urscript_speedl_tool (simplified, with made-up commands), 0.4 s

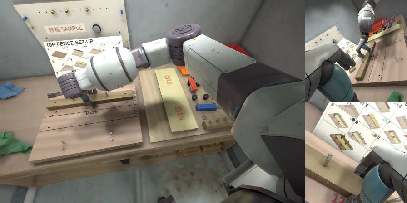R -343 595 458, 0 100 0, -17 0 99, 44, tips 22 23 153, 30 87 155, 6 88 155. L -712 415 187, 26 94 23, -71 35 -62, 119, tips 21 14 152, 30 -130 154, 6 -130 154. Base. Head -27 54. Camera 656, 0 81 59, 100 0 0

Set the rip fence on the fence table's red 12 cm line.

right: speedl(in_tool([0.000, -0.001, -0.003, 0.00, 0.00, 0.00]), a=5)
right: rq_move(158)
right: set_thumb([-0.004, -0.063, 0.013])
right: set_index([0.001, 0.042, 0.010])
right: set_middle([-0.001, 0.022, 0.005])
left: speedl(in_tool([0.000, 0.000, 0.000, 0.00, 0.00, 0.00]), a=5)
left: rq_move(0)
left: set_thumb([0.000, 0.000, 0.000])
left: set_index([0.000, 0.000, 0.000])
left: set_middle([0.000, 0.000, 0.000])
set_base([0.000, 0.000, 0.000])
set_head([0.00, 0.00])
